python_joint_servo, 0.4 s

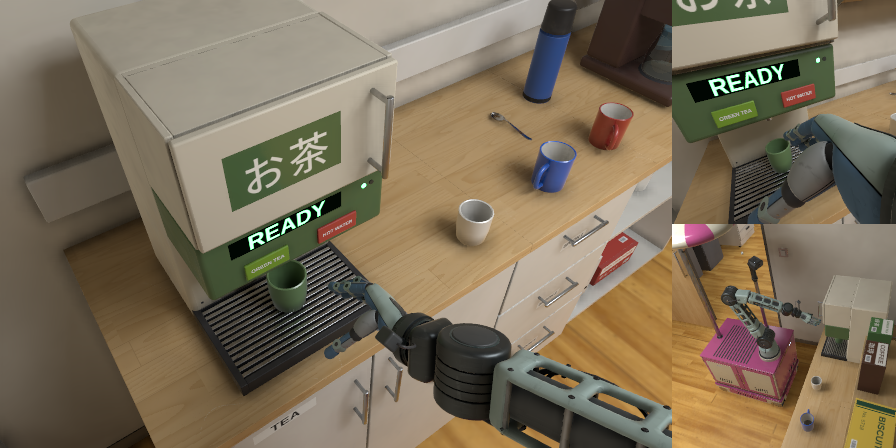R joints -8 -29 2 140 113 -4 -49, 659 22 209, 57 58 -58, 76 -64 11, 81, tips 12 -10 103, 18 88 105, 3 90 105, -11 90 102, -24 88 86. Camera 303 262 823, 58 -40 -71, -58 -82 -1
arm.servo_j([-0.139, -0.506, 0.043, 2.451, 1.981, -0.078, -0.855])
arm.gripper.move(0.081)
arm.move_thumb(0.012, -0.010, 0.103)
arm.move_index(0.018, 0.088, 0.105)
arm.move_middle(0.003, 0.090, 0.105)
arm.move_ring(-0.011, 0.090, 0.102)
arm.move_little(-0.024, 0.088, 0.086)

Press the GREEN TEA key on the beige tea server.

arm.servo_j([-0.175, -0.517, 0.065, 2.432, 2.014, -0.150, -0.838])
arm.move_thumb(0.012, -0.011, 0.103)
arm.move_index(0.018, 0.089, 0.104)
arm.move_ring(-0.011, 0.089, 0.103)
